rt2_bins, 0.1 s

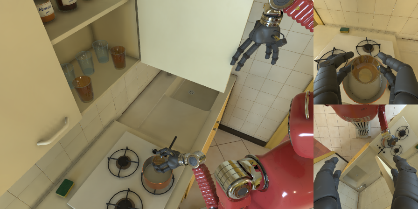R 322 62 1778, 0 0 -100, 0 100 0, 126, tips 18 -74 147, 18 74 147, -18 74 147, -18 -74 147. L 335 427 1189, 48 69 -55, 82 -57 0, 56, tips 18 36 147, 18 -36 146, -18 -38 147, -18 38 147. Camera -200 576 2232, 66 -18 -73, -27 -96 0

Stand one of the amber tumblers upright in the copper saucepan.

0 128 128 128 128 128 128 0 128 128 128 128 128 128 128 128 128 128 128 128 126 129 122 128 128 114 141 128 128 128 128 128 128 128 128 128 128 128 128
